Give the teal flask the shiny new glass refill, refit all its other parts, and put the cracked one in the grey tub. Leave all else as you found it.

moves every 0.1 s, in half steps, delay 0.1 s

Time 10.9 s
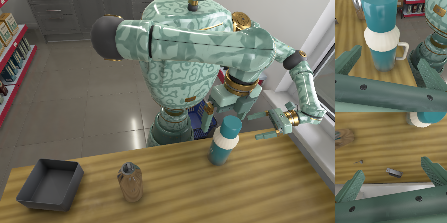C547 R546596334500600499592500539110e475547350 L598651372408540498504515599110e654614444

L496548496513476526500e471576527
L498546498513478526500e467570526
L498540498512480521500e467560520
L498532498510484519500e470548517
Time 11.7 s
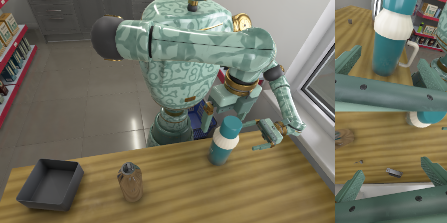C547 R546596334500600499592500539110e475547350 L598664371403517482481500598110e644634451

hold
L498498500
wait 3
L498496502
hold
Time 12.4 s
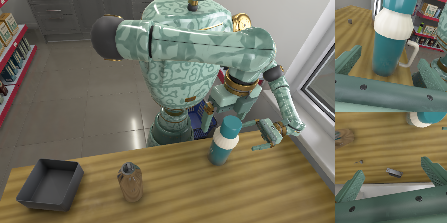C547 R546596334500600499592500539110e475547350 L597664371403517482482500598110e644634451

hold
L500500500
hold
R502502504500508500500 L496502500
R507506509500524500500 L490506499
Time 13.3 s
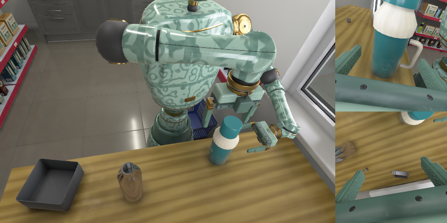C547 R551601340500600499599500511110e479549348 L591669369403517482482500598110e638640449

R549554564500540500500 L445536486
R553554567500540500500 L447526490
R553556567500540500500 L451518490
R553554567500540498500 L453512490500498498500
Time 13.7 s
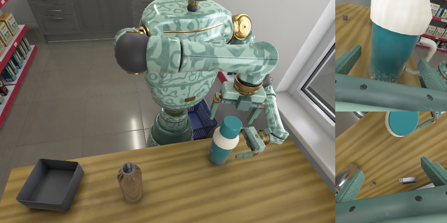C547 R562613353499600499598501482110e490555348 L580675367403517482482500598110e632645446

R547548562500540498500 L453510490
R540540551500540498500 L451508492
R530530538500530498500 L459506493
R519520524500516498500 L468504494
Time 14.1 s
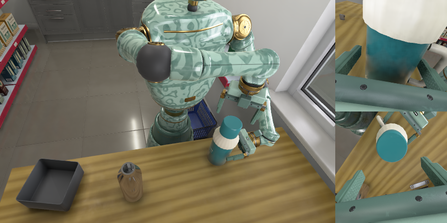C547 R571621363500600500590500457110e500560348 L570677365403518481481500598110e628647445

R510510515 L482502498
hold
L498500500
hold
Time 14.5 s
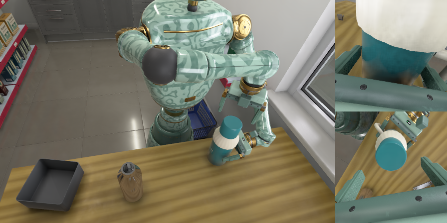C547 R572623365500600500589500455110e502561349 L568678365403518481481500598110e627648445

L500498500500500500460
L500498502500500500460
L500498502500500500460
L500500500500500500490
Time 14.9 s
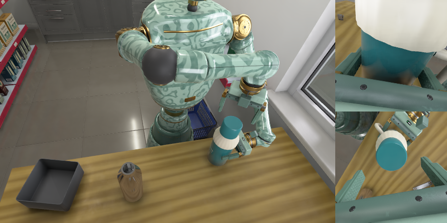C547 R572623365500600500589500455110e502561349 L568678364403518481481500598093e627648445

L500500500500500500490
L500500500500500500490
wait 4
R500500500500524500500
R500502500500554500500
R500502502500580500500
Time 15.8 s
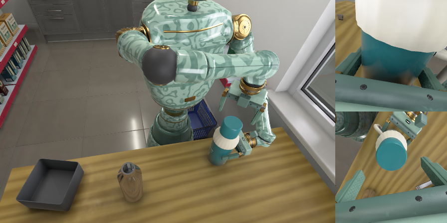C547 R572623365500600500580500440110e502562348 L568678364403518481481500598093e627648445

R500502502500596502500
R500504500500604502500e503522494
R500504500498606500500
R498504500498606500500
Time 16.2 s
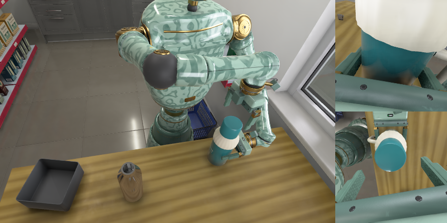C547 R572624365500600500520500402110e502566348 L568678364403518481481500598093e627648445

R498502502498606500500
R500504502500606500500
R500504500500606500500
R500504500500606500500
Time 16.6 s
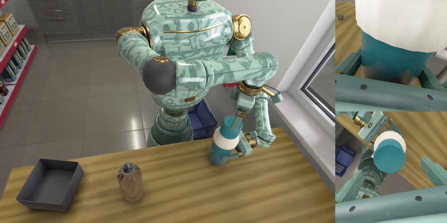C547 R572625365500600500447500415110e502569347 L568678364403518481481500598093e627648445

R500502500498606500500
R500502502498606502500e502526496
R500502502498606500500
R500504502500606500500
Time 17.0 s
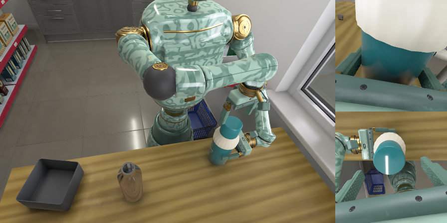C547 R572625365500600500403500476110e503574346 L568678364403518481481500598093e627648445

R500504500500606500500
R500504500500606502500
R500502500498606502500
R500504502498604500500
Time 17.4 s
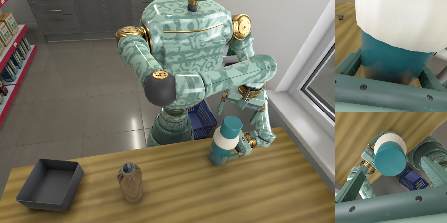C547 R572626365500600500413500550110e503578346 L568678364403518481481500598093e627648445

R500504502498604500500
R500504502500606500500e504534500
R500502500500606500500
R500502500498606500500
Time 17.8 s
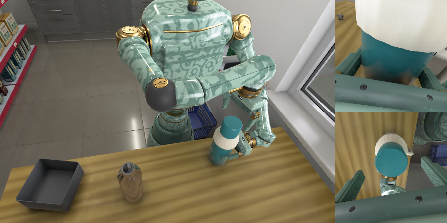C547 R572627365500600500472500596110e504585345 L568678364403518481481500598093e627648445

R500502502498602500500
R500504502500588500500e509534505
R500504502500570500495e509546507
R504510502500540500500e511546509
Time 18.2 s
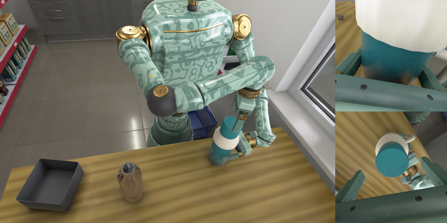C547 R572627365500600500535500594105e505592346 L568678364403518481481500598093e627648445

R505518505e511536509
R505536505
R504552504
R502560504
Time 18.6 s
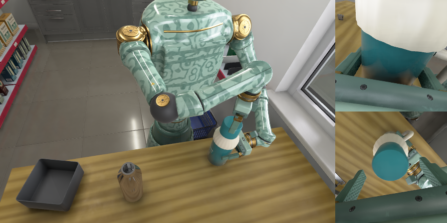C547 R573635366500600500541500591105e506600348 L568678364403518481481500598093e627648445

R500560502e497550512
R500560500e495550511
R500558502e495546511
R500544502e495532509
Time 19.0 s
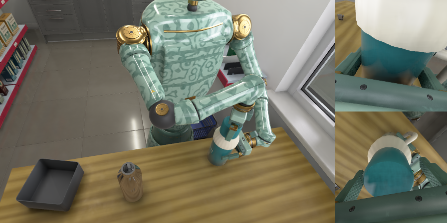C547 R573647366500600500541500591105e505610350 L568678364403518481481500598093e627648445

R500528500e497520508
R500512500
hold
hold
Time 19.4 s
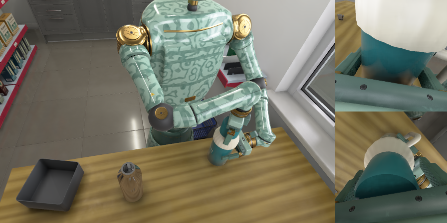C547 R573651366500600500541500591105e504612351 L568678364403518481481500598093e627648445

R500500500500500500460
R500500500500500500460
R500500500500500500460
R499508506500498500490
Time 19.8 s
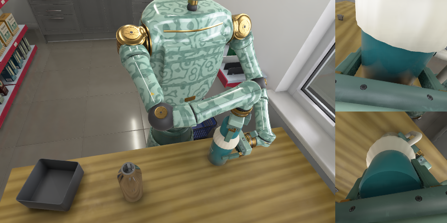C547 R573650366500600500541500591075e504612351 L568678365403518481481500598093e627648445

R499508506502498500490
R500508504502500500490
hold
hold
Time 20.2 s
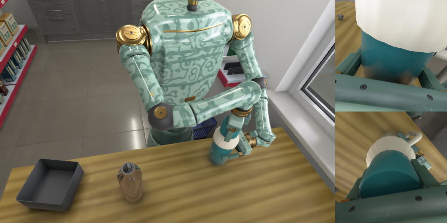C547 R573650366501600500541500591074e504612351 L568678365403518481481500598093e627648445

hold
hold
R499508506502472502500
R499508506502442502500
R499508506500410502500
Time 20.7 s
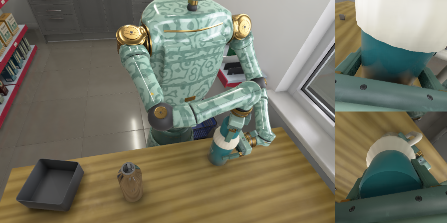C547 R573650365501600500528500596074e504610350 L568678364404518477477500597093e627648447

R497508506502386502500e498462486
R498508504502378502500e498456484 L496500502
R497508506502378502500
R498508504502376502500
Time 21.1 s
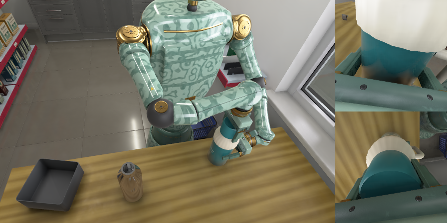C547 R573650366501600500454500589074e504602347 L568678364404518478477500597093e627649446

R498508504502380502500
R498508502502386502500
R498508502502386502500
R498508500502386502500
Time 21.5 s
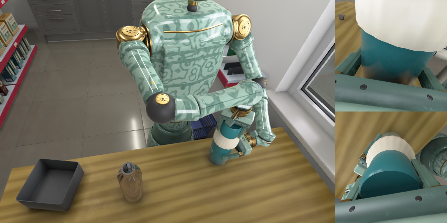C547 R573650366501600500403501526074e504595346 L568678365404518480480500598093e627648445

R498508500502386502500
R500508500502388502500
R500508500500388502500
R500508500502386502500
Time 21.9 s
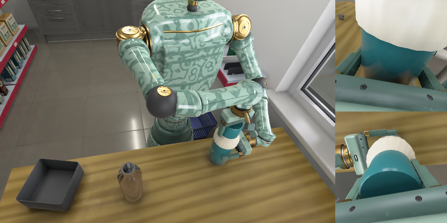C547 R573650366501600500414500449074e504589346 L568678365404517480480500598093e627648445

R500508500502386502500
R500508500502386502500
R500508500502386500500
R500508500500386500500
